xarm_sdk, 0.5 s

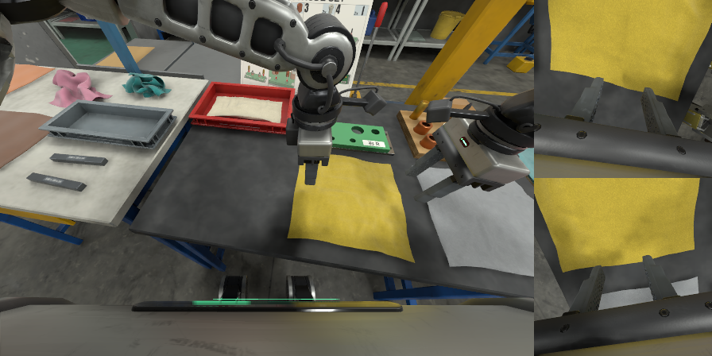R 304 -298 912, 3 14 -99, 99 -17 0, 50. L 343 -91 912, -2 -14 -99, -99 16 0, 50. Base. Head 0 55. Camera 112 0 1204, 58 0 -82, 0 -100 0
right.set_servo_cartesian([304.2, -298.2, 912.1, 179.9, -8.1, 80.4])
right.set_gripper_position(390)
left.set_servo_cartesian([342.8, -90.7, 912.4, -180.0, -8.0, -99.2])
left.set_gripper_position(388)
base.move(0.0, 0.0, 0.0)
head.move(0.1, 54.9)

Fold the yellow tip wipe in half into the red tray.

right.set_servo_cartesian([301.6, -299.0, 842.2, 179.8, -8.1, 80.4])
left.set_servo_cartesian([343.4, -88.4, 842.3, -179.9, -8.1, -99.3])
base.move(-0.1, -0.1, 0.0)
